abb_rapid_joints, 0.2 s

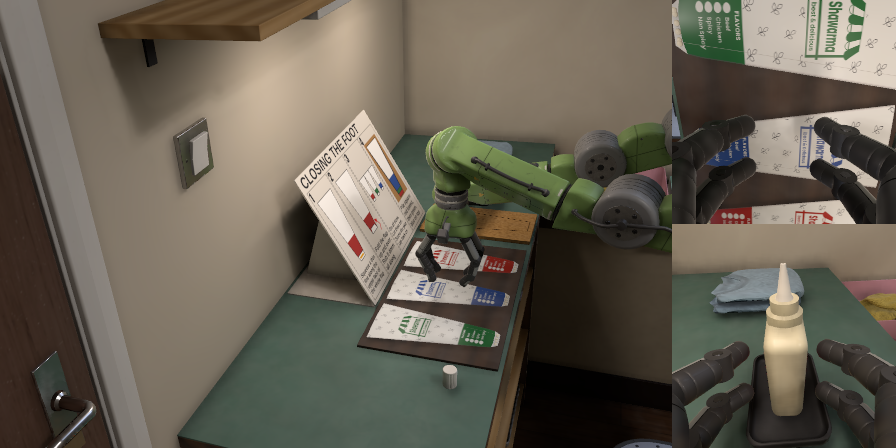R joints -4 27 30 23 73 115 -26, 601 -396 833, -6 -94 -34, -100 6 0, 50, tips 18 -33 147, 18 33 147, -18 33 147, -18 -33 147. L joints -13 8 72 26 129 135 -38, 571 86 859, 0 0 -100, 100 -1 0, 44, tips 18 30 147, 18 -30 147, -18 -30 147, -18 29 147. Torso joints 631. Base. Camera 348 1211 1572, 33 -82 -46, -94 -34 -6
T_ROB_R: MoveAbsJ [-4.0,27.4,30.2,22.7,73.0,114.5,-25.9], vmax, fine, tool0;
T_ROB_R: g_MoveTo 49.9;
T_ROB_R: Set_thumb [18.5,-33.2,146.7];
T_ROB_R: Set_index [18.4,32.7,146.7];
T_ROB_R: Set_middle [-18.4,32.9,146.6];
T_ROB_R: Set_ring [-18.4,-33.0,146.7];
T_ROB_L: MoveAbsJ [-12.9,8.2,72.5,26.0,129.5,135.0,-37.9], vmax, fine, tool0;
T_ROB_L: g_MoveTo 43.6;
T_ROB_L: Set_thumb [18.5,29.8,146.6];
T_ROB_L: Set_index [18.4,-29.8,146.7];
T_ROB_L: Set_middle [-18.4,-29.9,146.6];
T_ROB_L: Set_ring [-18.4,29.3,146.5];
Set_torso [630.7];
Set_base [0.0,0.0,0.0];

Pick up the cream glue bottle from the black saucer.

T_ROB_R: MoveAbsJ [-2.6,27.4,29.5,23.2,73.9,112.3,-24.9], vmax, fine, tool0;
T_ROB_R: g_MoveTo 50.1;
T_ROB_R: Set_thumb [18.5,-33.1,146.7];
T_ROB_R: Set_index [18.4,33.0,146.8];
T_ROB_R: Set_middle [-18.4,33.5,147.0];
T_ROB_R: Set_ring [-18.4,-33.3,146.7];
T_ROB_L: MoveAbsJ [-12.8,8.4,72.3,25.9,129.5,135.0,-37.9], vmax, fine, tool0;
T_ROB_L: g_MoveTo 43.8;
T_ROB_L: Set_thumb [18.5,29.8,146.7];
T_ROB_L: Set_index [18.4,-30.1,146.8];
T_ROB_L: Set_middle [-18.4,-29.3,146.9];
T_ROB_L: Set_ring [-18.4,29.7,146.6];
Set_base [0.0,0.1,0.0];
